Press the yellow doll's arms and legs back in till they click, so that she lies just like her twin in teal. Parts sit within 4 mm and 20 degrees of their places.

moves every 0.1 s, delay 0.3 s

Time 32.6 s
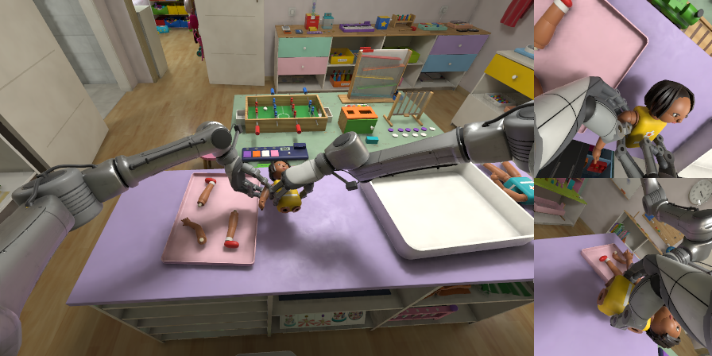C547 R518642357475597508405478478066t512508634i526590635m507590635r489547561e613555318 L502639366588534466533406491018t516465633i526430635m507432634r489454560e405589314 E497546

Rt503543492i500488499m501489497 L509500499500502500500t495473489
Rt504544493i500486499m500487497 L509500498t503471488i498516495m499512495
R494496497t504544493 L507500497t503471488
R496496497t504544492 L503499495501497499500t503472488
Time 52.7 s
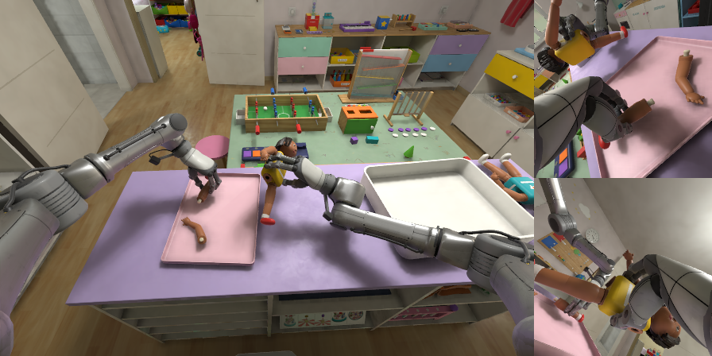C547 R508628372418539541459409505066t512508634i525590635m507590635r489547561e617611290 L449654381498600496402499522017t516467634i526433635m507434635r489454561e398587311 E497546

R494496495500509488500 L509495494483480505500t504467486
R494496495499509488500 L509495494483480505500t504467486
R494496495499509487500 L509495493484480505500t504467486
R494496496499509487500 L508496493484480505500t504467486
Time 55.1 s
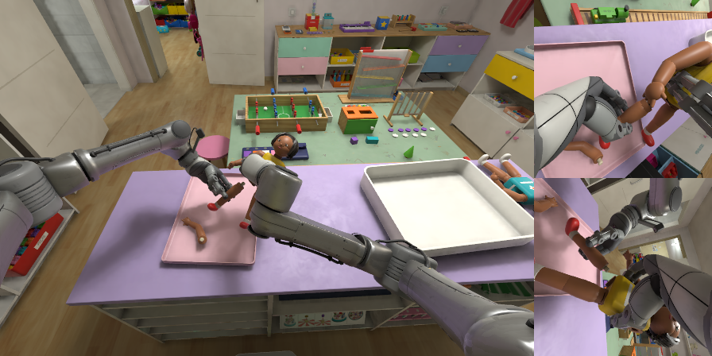C547 R499626366528577557424482562066t512509634i525591635m507591635r489547561e578629296 L472641360557532424474420447017t516467634i526433635m507434635r489453560e392581310 E497546

Lt504467486
Lt504467486
Lt504467486
Lt504467486
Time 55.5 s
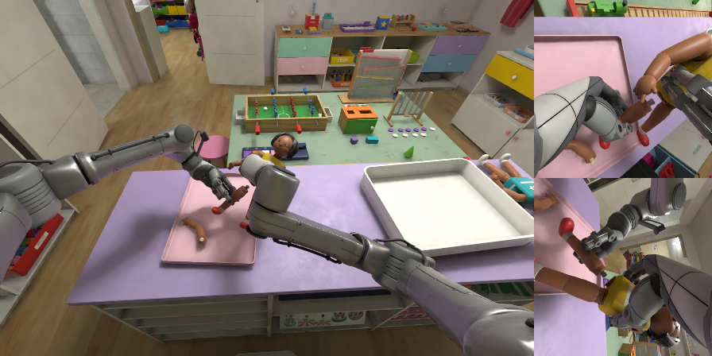C547 R499626366529577556424483563066t512509634i525591635m507591635r489547561e577629297 L475641358558531425474419447017t516467634i526433635m507434635r489453560e391581309 E497546

Lt504467486
L502498500t504467486
R501498499 Lt504467486
L501499499t504467486
Lt504467486
Lt504467486
Rt508540493i498482498 L501497499501498501500t504467486
Rt508540493 L501495499502497503500t504467486
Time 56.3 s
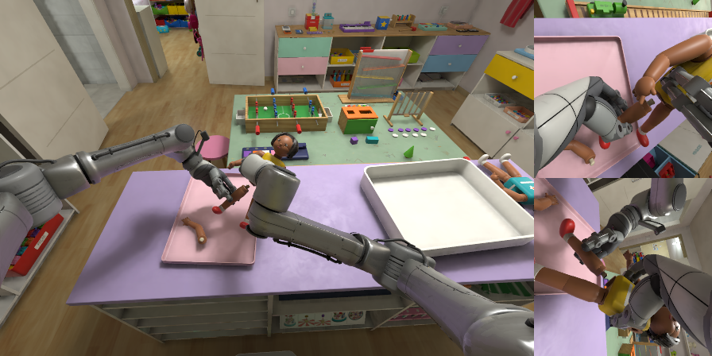C547 R499626366529577556424483563066t512509634i525591635m507591635r489547561e577629297 L475641358558531424474419447017t516467634i526433635m507434635r489453560e392581310 E497546

Rt508540493 L502494498504497504500t504467486
Rt508540493 L503494497504496503500t504467486
Rt508540493 L503495498503497502500t504467486
Rt508540493 L505494501t504467486
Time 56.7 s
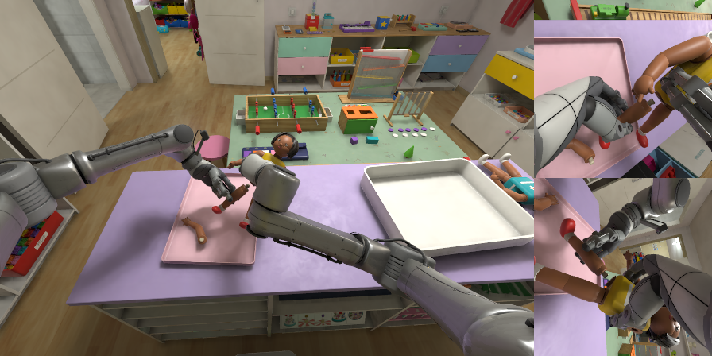C547 R499626366529577556424483563066t512509634i525591635m507591635r489547561e577629297 L475640358559534427478419445017t516467634i526433635m507434635r489453560e390580309 E497546

R501499499t508540492 L507494503t504467486
Rt508540492 L508495503t504467486
Rt508539492 L508495502t504467486
R500499498t508539492 L506495501t504467486
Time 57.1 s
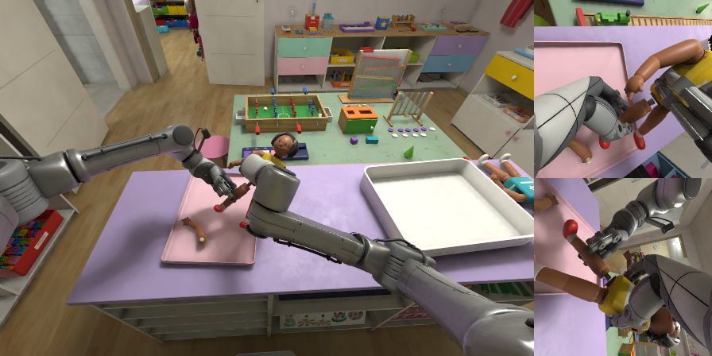C547 R499626366529577556424483563066t512509634i525591635m507591635r489547561e577629297 L477639358560538430482421441017t516467634i526433635m507434635r489453560e388578309 E497546

R499500498t508539493 L505496501t504467486
R498500497t508540493 L504496501t504467486
R497501497t508540492 L505496501500499500500t504467486m499515493
R496501496 L506495502t504467486
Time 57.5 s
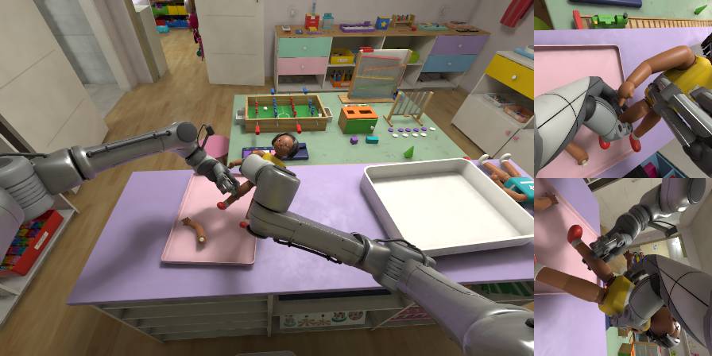C547 R500626366530577557424483563066t512509634i524591635m506591635r489547561e577629297 L479637359560538430482421442017t516467634i526433635m507434635r489453560e390577310 E497546

R495501496 L507495501t504467486
Lt504467486
R496501496t503540492i501483498 L505496500t504466486
R497500496t503540492 L503496499t504466486
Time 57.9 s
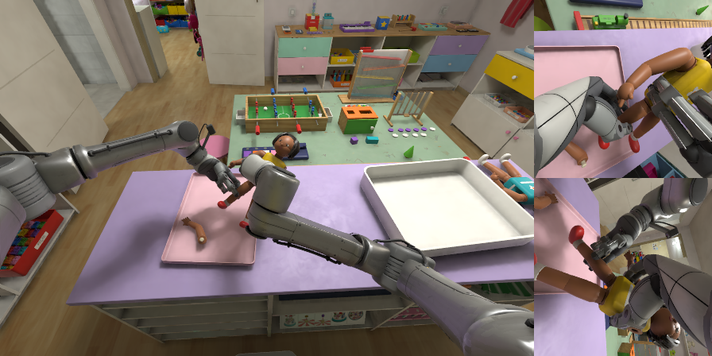C547 R500626366530577557424483563066t512508634i523591635m506590635r489547561e577629296 L480637360561538430483421442017t516467634i525433635m507434635r489453560e391577310 E497546

R498499497t503540492 L502497498t504466486
R499499498t503540492 L501499498t504466486
R501499499t504540492 L499500498t504466486
R502498499t504540492 L498500498t504466486
Rt504539492i499482498 Lt504467486
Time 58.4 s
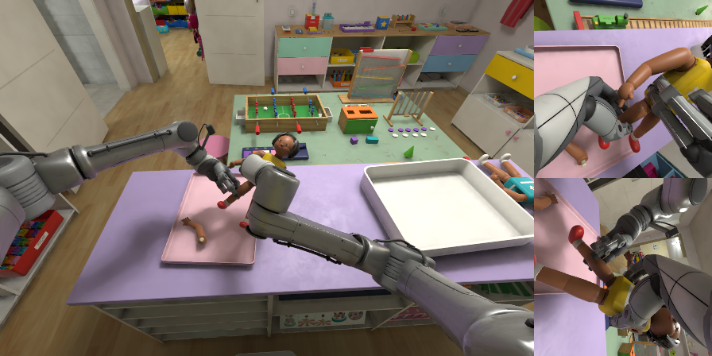C547 R500626366530577557424483563066t512508634i525590635m506590635r489547561e577629297 L480637360561538430482421442017t516467634i525433635m508434635r489453560e391577310 E497546

Rt504539492 L499500498t504467486m498516492
Rt504538493i498481498 Lt504467486
Rt504538493 Lt504467486
Rt504538493 Lt504466486
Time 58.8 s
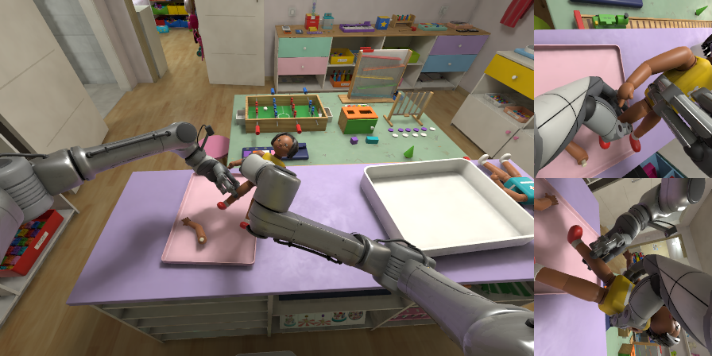C547 R500626366529577556424483563066t512509634i526591635m507591635r489547561e577629297 L479637359561538430482421442017t516467634i526433635m508434635r489453560e390578310 E497546

Rt504538493 Lt502482494i499509497m500508496
Rt504538493 Lt500501500i500501500m501500500
Rt505538493 Li500499500m500499500
Rt505538493
Rt505538493 Lt500500499i500499500m499499500
Rt505539493 Li500499500
Rt505539493 Lt499504500i500495500m500495500r500500501
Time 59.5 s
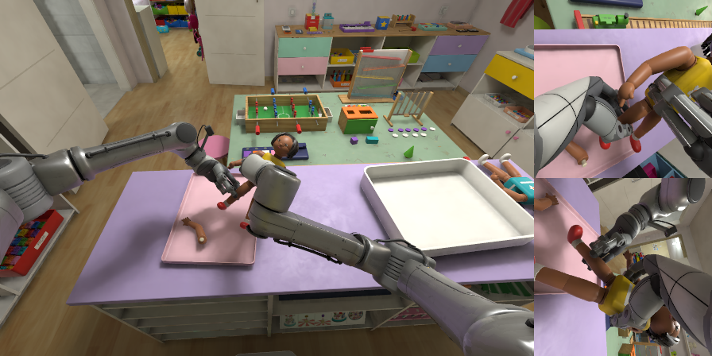C547 R500626366529577556424483563066t512509634i525591635m507591635r489547561e577629297 L479638359561538430482421442021t515470634i526431636m507433635r489453560e390578310 E497546

Rt505539492 Lt499506501i500493500m500492500r500502505
Rt505539492 Lt499505501i500495500m500493500
Rt506539492 Lt500502500r500501506
Rt506539493 Lr500501506
Lr500501505
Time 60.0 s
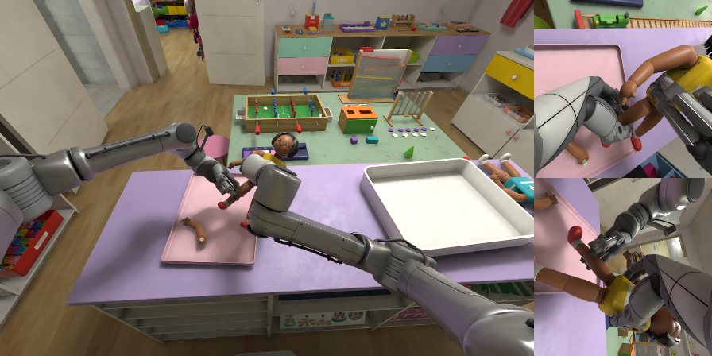C547 R500626366529577556424483563066t512509634i525591635m507591635r489547561e577629297 L479638359561538430482421442029t515472634i526427636m507428635r489453562e390578309 E497546

L500498500t500502500i500497500m500498500r500502504
L498497502t499504500i500496500m500496500r500501502
L495495505
L492493508
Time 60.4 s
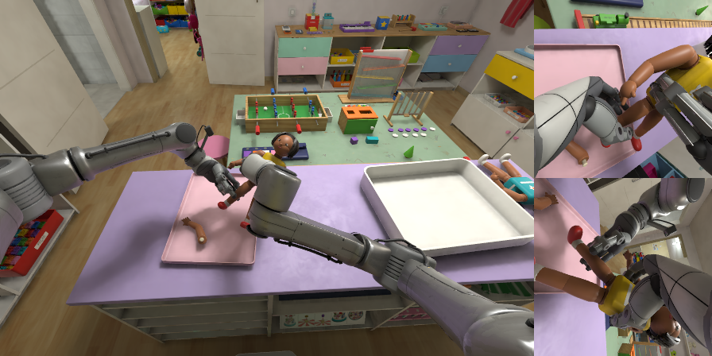C547 R500626366529577556424483563066t512509634i525591635m507591635r489547561e577629297 L479638359561538430482421442034t515474634i526425636m507424635r489456569e390578309 E497546

L488493510502501501500
L486493510503502502500e502492503
R503497499499498500500 L485494506506504503500t500499500i500501500m500501500e498492500
R507494499497496500500 L484497500510506504500t500494499i499504499m500503499r500500499e492492496
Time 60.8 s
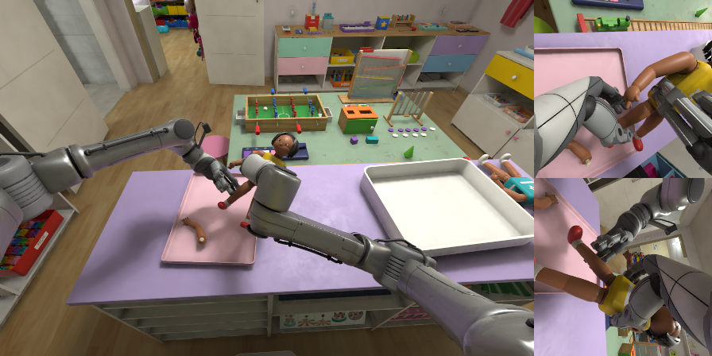C547 R500626366529577556424483563066t512509634i525591635m507591635r489547561e577629297 L477636362561538430482421442041t514478634i526421636m507420636r489457571e390577310 E497546

R514491498493492501500 L484500495514507505500t500498500i500502500m500502500r500500501e487492493
R521488497489487501500 L482501491517509506500t500497500i500502500m500502500r499500500
R527491497486483500500 L482502488519510507500t500492499i500504499m500504499r500500498
R531497497484480500500 L483503487519510507500t500501500i500501500m500501500r500500499
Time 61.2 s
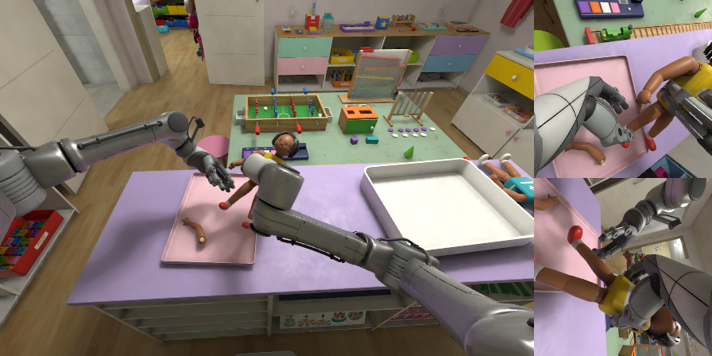C547 R501625366528578556422485561066t512509634i525591635m507591635r489547561e579628297 L470635365556546431482426436039t514477634i526422635m507421635r489457571e388574309 E497546

R532507497482479501500 L483503488518509506500t500502500i500499500r500500501
R533518497481479501500 L482504488518509506500
R532529497482479501500 L481505487518510507500r500500501
R531539497483480501500 L482504487518510507500
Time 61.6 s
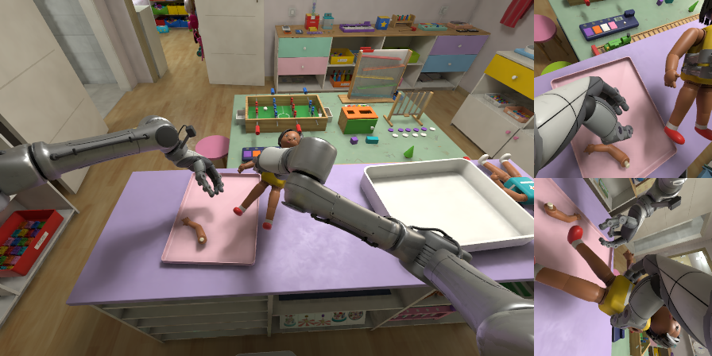C547 R510623365516588545410494543066t512509634i525591635m507591635r489547561e594620299 L461637361542568440478443421029t515471633i526426635m507425635r489457570e379570303 E497546

R529545498484482501500 L482504486518510507500
R525547498486484501500e507498496 L482505486518510506500
R518541499490488501500t508539492i498481498 L481505486518510506500
R511532499493493501500t508539492 L481505487518509506500
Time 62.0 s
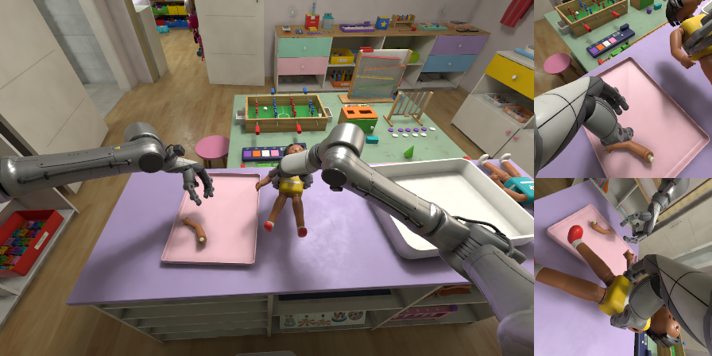C547 R521633363505596527402500518066t512509634i525591635m507591635r489547561e610612297 L454639358528584453472461413035t514475634i526423635m507424635r489457572e370568295 E497546

R505522499497497500500t508539492 L482505487518509506500
R502516498t509539492 L483505487516509506500
R501510498t509539492 L486504489513507505500
R501506499500500500500t509539492 L491503493509505503500
